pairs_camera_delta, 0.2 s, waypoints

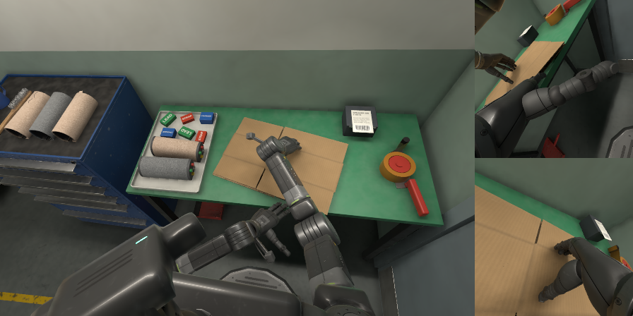R 189 -13 1071, 13 50 86, 63 -71 31, 96, tips 13 -8 124, 21 106 124, 3 102 126, -13 107 122, -28 104 102. L 122 262 955, 16 48 86, -69 68 -24, 96, tips 123 -15 40, 27 -142 98, 4 -153 102, -17 -141 102, -17 -40 55. Base. Camera 945, -12 -53 -84

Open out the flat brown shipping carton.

R: position x=+1 y=+11 z=+10 rotation rx=-0.6 ry=+0.0 rz=+0.1 thumb thumb_x=+2 thumb_y=-7 thumb_z=-2 middle middle_x=+1 middle_y=+10 middle_z=-1 ring ring_x=+0 ring_y=+0 ring_z=+0 little little_x=+0 little_y=+0 little_z=+0 | L: position x=+1 y=+2 z=+3 rotation rx=+0.0 ry=+0.1 rz=+0.0 thumb thumb_x=+0 thumb_y=+0 thumb_z=+1 index index_x=+0 index_y=+0 index_z=+0 middle middle_x=+0 middle_y=-1 middle_z=-1 ring ring_x=+0 ring_y=+1 ring_z=+1 little little_x=+0 little_y=+1 little_z=+1 | base forward=+0 left=+0 turn_left=+0.0
